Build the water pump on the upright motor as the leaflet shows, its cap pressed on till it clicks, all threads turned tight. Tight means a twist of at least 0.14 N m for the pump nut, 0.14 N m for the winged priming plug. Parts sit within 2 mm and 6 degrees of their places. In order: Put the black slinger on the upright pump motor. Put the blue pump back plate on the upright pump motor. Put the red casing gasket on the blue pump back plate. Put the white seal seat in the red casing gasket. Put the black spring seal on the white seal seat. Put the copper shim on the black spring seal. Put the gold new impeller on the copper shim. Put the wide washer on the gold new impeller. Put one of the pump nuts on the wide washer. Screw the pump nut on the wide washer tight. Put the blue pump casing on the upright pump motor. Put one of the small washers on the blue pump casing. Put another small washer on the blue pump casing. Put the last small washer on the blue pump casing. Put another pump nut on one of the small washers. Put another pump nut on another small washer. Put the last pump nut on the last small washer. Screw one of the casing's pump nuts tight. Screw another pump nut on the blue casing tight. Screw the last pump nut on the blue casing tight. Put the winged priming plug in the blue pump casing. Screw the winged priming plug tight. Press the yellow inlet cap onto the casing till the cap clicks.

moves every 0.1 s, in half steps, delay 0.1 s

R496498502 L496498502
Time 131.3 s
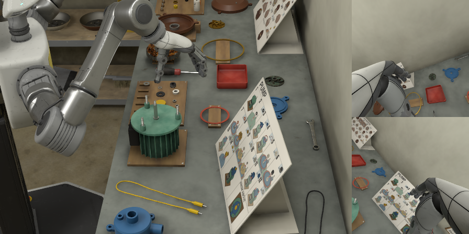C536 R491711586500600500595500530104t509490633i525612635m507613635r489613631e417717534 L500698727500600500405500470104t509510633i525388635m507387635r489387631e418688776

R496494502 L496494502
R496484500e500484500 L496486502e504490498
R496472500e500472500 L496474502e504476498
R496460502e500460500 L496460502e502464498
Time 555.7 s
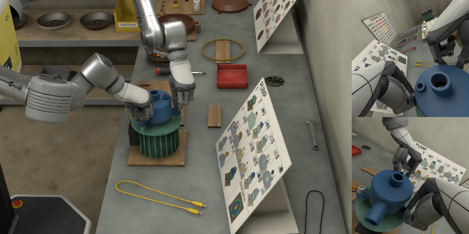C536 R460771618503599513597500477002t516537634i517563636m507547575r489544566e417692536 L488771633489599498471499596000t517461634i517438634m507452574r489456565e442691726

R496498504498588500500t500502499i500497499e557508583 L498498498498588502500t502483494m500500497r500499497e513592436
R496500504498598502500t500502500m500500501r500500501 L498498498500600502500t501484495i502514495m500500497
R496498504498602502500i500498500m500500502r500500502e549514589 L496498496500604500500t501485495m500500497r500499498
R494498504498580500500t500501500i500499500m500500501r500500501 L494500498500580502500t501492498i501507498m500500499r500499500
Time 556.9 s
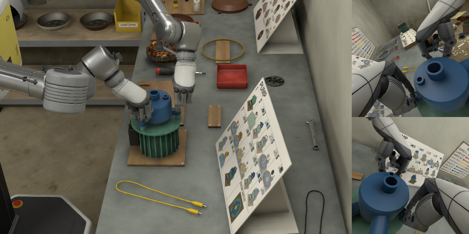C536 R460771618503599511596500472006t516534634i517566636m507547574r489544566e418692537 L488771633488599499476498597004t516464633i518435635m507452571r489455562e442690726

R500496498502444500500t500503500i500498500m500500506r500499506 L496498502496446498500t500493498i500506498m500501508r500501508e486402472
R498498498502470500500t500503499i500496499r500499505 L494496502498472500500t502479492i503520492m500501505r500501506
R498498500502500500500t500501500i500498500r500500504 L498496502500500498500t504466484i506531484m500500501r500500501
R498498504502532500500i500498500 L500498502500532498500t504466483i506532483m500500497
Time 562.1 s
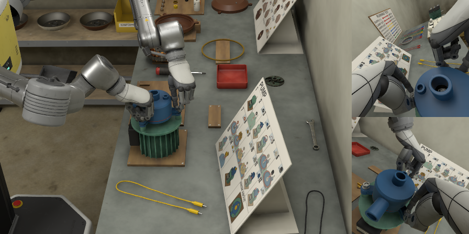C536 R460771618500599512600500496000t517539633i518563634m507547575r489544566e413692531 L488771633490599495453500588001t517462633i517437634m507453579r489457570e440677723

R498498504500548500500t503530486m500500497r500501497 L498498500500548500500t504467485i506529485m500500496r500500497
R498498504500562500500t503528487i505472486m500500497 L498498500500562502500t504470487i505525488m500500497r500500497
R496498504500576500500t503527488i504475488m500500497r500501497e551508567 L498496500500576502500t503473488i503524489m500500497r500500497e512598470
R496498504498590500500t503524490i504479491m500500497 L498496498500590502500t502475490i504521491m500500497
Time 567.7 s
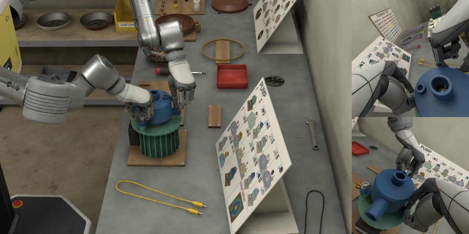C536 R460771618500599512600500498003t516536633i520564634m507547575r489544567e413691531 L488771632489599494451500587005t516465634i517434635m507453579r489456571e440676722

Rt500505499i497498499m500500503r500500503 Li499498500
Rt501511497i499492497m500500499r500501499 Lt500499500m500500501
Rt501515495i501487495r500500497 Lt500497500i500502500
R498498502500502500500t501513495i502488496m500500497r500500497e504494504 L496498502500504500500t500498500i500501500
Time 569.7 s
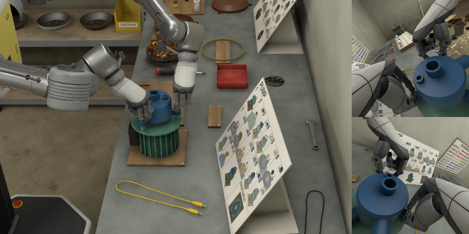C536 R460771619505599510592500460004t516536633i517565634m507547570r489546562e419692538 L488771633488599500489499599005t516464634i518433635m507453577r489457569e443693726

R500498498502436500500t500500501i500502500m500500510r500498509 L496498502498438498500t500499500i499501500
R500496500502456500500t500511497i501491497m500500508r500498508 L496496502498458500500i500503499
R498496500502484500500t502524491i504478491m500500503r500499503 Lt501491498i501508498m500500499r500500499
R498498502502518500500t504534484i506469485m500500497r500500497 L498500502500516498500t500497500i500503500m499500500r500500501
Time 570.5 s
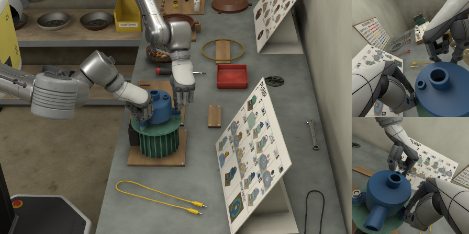C536 R459771618505599512590501456000t517539633i518562634m507547573r489544564e420693540 L488771633489599500492499600000t517462634i518437635m507453578r489457568e443696725

R496500504498600500500t502523491m500500497r500501497 L496498498500600502500t501492497i501507497m500500497r500500497
R496498506496602500500t502521492m500500497e552514595 L496498498500604502500t501493498i501506498
R498498508496576500500t501510497i499490497m500500499r500500499 L496498498500578502500t500497499i500503499r500500499
Rt500500499i499500500m500500502r500500502 Lt500501500i500501500m500500502r500500502
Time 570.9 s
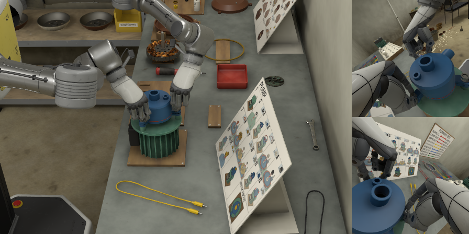C536 R459771618511599507548501412000t517539633i522562634m507547570r489545562e429696556 L488771632490599506551500586001t517462634i517437635m507453575r489457566e444707703

R500498504498480500500t500499500i499501500 L496498502502482500500i500499500
R500498502500434500500 L498498504502434500500e503482588
R500498500500408500500t500499500i500500499 L498496508500406500500t500501500i500499500
R498498498500398500500t500498500i500501500m500500503r500499502e449486413 L496496508498398500500t500501500e492442606
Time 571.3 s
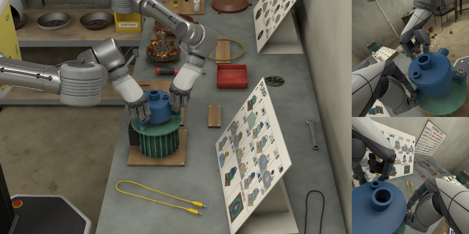C536 R460771619509599509567501426003t516537633i521564635m507547572r489545564e426694548 L488771632489599505531499595003t516463634i517435635m507453577r489457568e444703717

R498498498500406498500t500499501i496504501m500500508r500499508 L494498504496408498500i500500499e489426572
R498496496502422498500t500505499i496499500m500500506r500499506 L496496502498424498500
R500498498502434500500t501514496i499490496m500500501r500500501 L496498502498434498500
R500498498502448500500t502522492i502480492m500500496r500500497 L496498504498446500500t500497499i499501500m500500503r500500504e486406474
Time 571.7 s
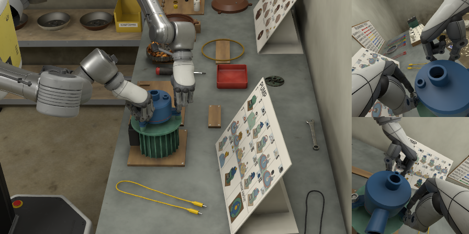C536 R459771619502599511598500479003t516537634i517565635m507547579r489544570e416692534 L488771633489599498469499595004t516465634i517435634m507453577r489457568e441685725

Rt503532486i505472487r500500497 Lt502483494i502514495m500500501r500500502
R498498500502504500500t504535483i506470484m500500497r500500497 L496496502498504498500t503470488i505527488m500500497r500499498
R498498502502534500500t503533484i506469484m500500497r500500497e520502526 L500500500500536498500t504465483i506532483r500500497
R498498504500556500500t503531485i505471486m500500497r500500497 L500498500500556500500t504467485i506530485r500500497
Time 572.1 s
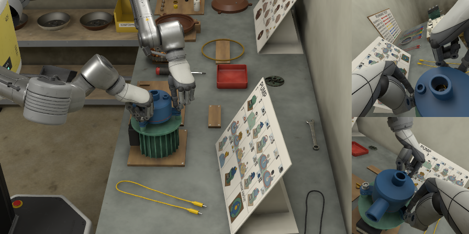C536 R459771618502599512599500486000t517540633i518563634m507547574r489544565e415692533 L488771633489599496463499593000t517461633i518439634m507453576r489456567e441683725

R498498504500570500500t503528487i505474488m500500497r500501497 L498498500500570502500t503469485i505527486m500500497r500500497
R496498504500584500500t502526489i503477490m500500497r500501497e553514573 L498498500500586500500t503471487i504526488m500500497e515596452
R496498502498596500500t502523490i503480491m500500497 L498498498500598500500t503474489i504523489m500500497r500499497
R496498504498602500500t501520492i502482493m500501497r500501498e554512595 L496498496500602502500t502478491i503521491m500500497r500499497
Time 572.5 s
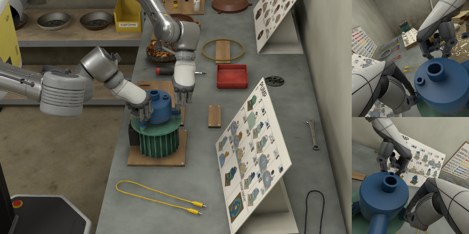C536 R459771618507599511580501440000t517540633i520562634m507547570r489545562e425695547 L488771633489599502512499599000t517460633i519437634m507453573r489456565e444702718

R498498504498590500500t501513496i500488496m500501499r500501499 L496500496500590502500t501486495i501514494m500500498r500500499
R496498502498552502500t500503499i502497499m500500501r500500501 L494502498500552502500t500497499i499504499m500500501r500501501
R498498502498504502500t500500499i502500500 Lt499507502i496494502r500501502
R500498502498452500500t500500499i501500500m500499502 Li499494502
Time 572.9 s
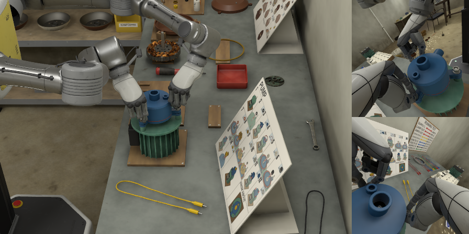C536 R459771619511599506542501409001t517538634i519564635m507548569r489545562e430696556 L488769632491599506558500582000t518455631i519443633m507453571r489456564e444706701

R502498500498416500500t500499500i501500500e467488435 Lt499506502i499493502
R500498498500400500500i501500499e453482417 Lt499507502i500492502e498502488
R500498498502396500500t499496502i498502501m499500510r500499509 Lt498509502i499490502
R500498498502396498500i496505501e435488409 Lt498510502i499491502
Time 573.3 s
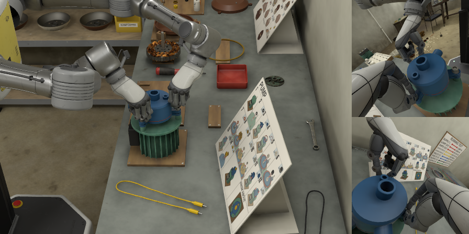C536 R460771619506599510586500448003t516537633i520565634m507547571r489545562e421693541 L488769632491599507558500582000t518456631i519437634m507453572r489456564e444706701

R500498498502408498500t500503500i497499500m500501507 Lt498511502i500498500
R500498500502446498500t500500499i499499500r500500502 Lt498512503i500502500
Ri500499500 Lt498512503
Rt500498500 Lt498513503i500502500
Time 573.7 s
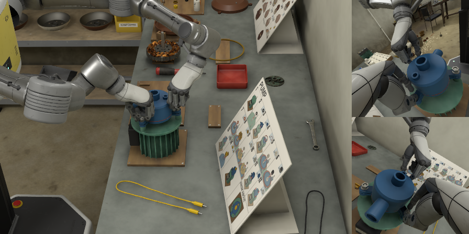C536 R459771618501599512600500498005t516536634i517566635m507547580r489544571e413692531 L488770632491599507558500582000t517458631i519434635m507453572r489456564e444706701

R500498502
Lm500500502r500500501
Lt500498500i499499500r500500502
Lt501495500m500500502
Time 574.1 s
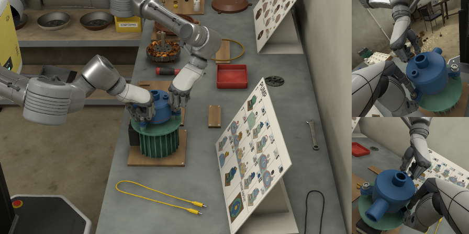C536 R460771618501599512600500497007t516534634i517567636m507547580r489544571e413692530 L488771632490599507558500582010t515470634i518435635m507453574r489456565e444706701

L494496504m500500502r500500502
Lt500498500i499499500m500500502r500500503
Li499498500m500500502r500500504
Lt500501501i499498501m500500502
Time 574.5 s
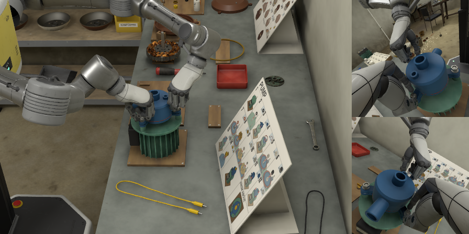C536 R460771618501599512600500497007t516534634i517567636m507547580r489544571e413692530 L488771632491599507558500582007t516466634i517433635m507453576r489456568e444706701

Rt500499500 Lt499502501m500500502r500500502
R496498500508500498500i500501500 L496496502500486502500t500501500m500500502
R496498498516500494500 L498498504500470504500m499500502
R496500498516500494500t500499500 L498498506498458504500m499500502
